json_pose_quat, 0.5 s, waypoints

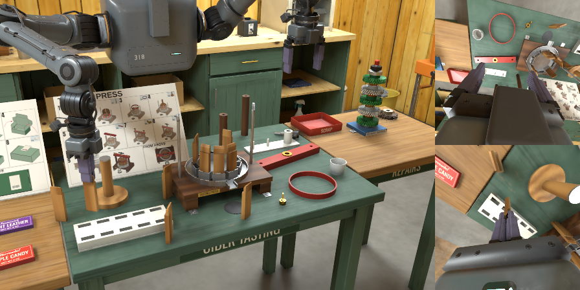R 509 -335 939, 1 0 -100, -79 61 -1, 6. L 518 315 1175, 0 0 -100, 0 -100 0, 94. Base. Camera 1594 -433 1518, -83 36 -42, 40 92 1
{"right": {"position": [0.509, -0.335, 0.939], "rotation": [0.004, -0.442, 0.897, -0.003], "gripper": 0.006}, "left": {"position": [0.518, 0.315, 1.175], "rotation": [0.001, 1.000, 0.000, 0.000], "gripper": 0.094}, "base": [0.000, 0.000, 0.000]}

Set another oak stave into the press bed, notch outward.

{"right": {"position": [0.456, -0.180, 1.036], "rotation": [0.001, -0.612, 0.791, -0.001], "gripper": 0.000}, "left": {"position": [0.517, 0.315, 1.175]}}
